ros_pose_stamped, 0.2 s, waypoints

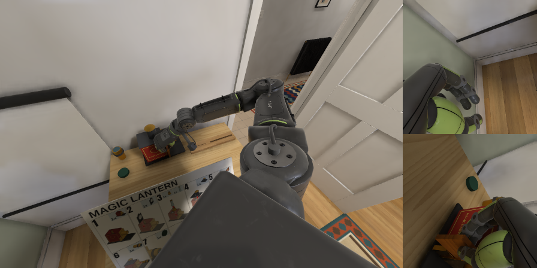R 448 -280 891, 31 -20 -93, 44 90 -5, 3, tips 16 36 124, 25 54 125, 7 53 125, -10 43 56, -22 42 51. L 443 427 985, -17 1 -98, -98 9 17, 13, tips 15 -33 124, 24 -61 125, 6 -60 125, -10 -40 66, -22 -39 60. Base. Head -52 47. Camera 82 -76 1414, 41 -53 -74, -79 -61 0
right_pose: {position: {x: 0.4478, y: -0.2798, z: 0.8915}, orientation: {x: 0.216, y: 0.959, z: -0.064, w: 0.174}}
right_gripper: {position: 0.0025}
right_thumb: {thumb_x: 0.0162, thumb_y: 0.0359, thumb_z: 0.1241}
right_index: {index_x: 0.0247, index_y: 0.0539, index_z: 0.1250}
right_middle: {middle_x: 0.0068, middle_y: 0.0529, middle_z: 0.1255}
right_ring: {ring_x: -0.0101, ring_y: 0.0426, ring_z: 0.0558}
right_little: {little_x: -0.0220, little_y: 0.0418, little_z: 0.0509}
left_pose: {position: {x: 0.4432, y: 0.4272, z: 0.9849}, orientation: {x: 0.670, y: -0.737, z: -0.062, w: 0.061}}
left_gripper: {position: 0.0125}
left_thumb: {thumb_x: 0.0152, thumb_y: -0.0329, thumb_z: 0.1244}
left_index: {index_x: 0.0238, index_y: -0.0606, index_z: 0.1249}
left_middle: {middle_x: 0.0062, middle_y: -0.0603, middle_z: 0.1248}
left_ring: {ring_x: -0.0100, ring_y: -0.0401, ring_z: 0.0658}
left_little: {little_x: -0.0215, little_y: -0.0385, little_z: 0.0598}
base: {forward: 0.0000, left: 0.0000, turn_left: 0.000}
head: {pan: -0.915, tilt: 0.820}

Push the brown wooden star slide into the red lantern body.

right_pose: {position: {x: 0.4512, y: -0.2788, z: 0.8938}, orientation: {x: 0.216, y: 0.958, z: -0.063, w: 0.178}}
right_gripper: {position: 0.0000}
right_thumb: {thumb_x: 0.0142, thumb_y: 0.0429, thumb_z: 0.1221}
right_index: {index_x: 0.0237, index_y: 0.0519, index_z: 0.1240}
right_middle: {middle_x: 0.0058, middle_y: 0.0499, middle_z: 0.1235}
right_ring: {ring_x: -0.0106, ring_y: 0.0421, ring_z: 0.0564}
right_little: {little_x: -0.0212, little_y: 0.0410, little_z: 0.0515}
left_pose: {position: {x: 0.4437, y: 0.4274, z: 0.9847}, orientation: {x: 0.670, y: -0.737, z: -0.063, w: 0.061}}
left_gripper: {position: 0.0129}
left_thumb: {thumb_x: 0.0152, thumb_y: -0.0327, thumb_z: 0.1242}
left_index: {index_x: 0.0236, index_y: -0.0614, index_z: 0.1249}
left_middle: {middle_x: 0.0062, middle_y: -0.0604, middle_z: 0.1247}
left_ring: {ring_x: -0.0101, ring_y: -0.0400, ring_z: 0.0655}
left_little: {little_x: -0.0213, little_y: -0.0385, little_z: 0.0597}
base: {forward: 0.0002, left: 0.0000, turn_left: 0.000}
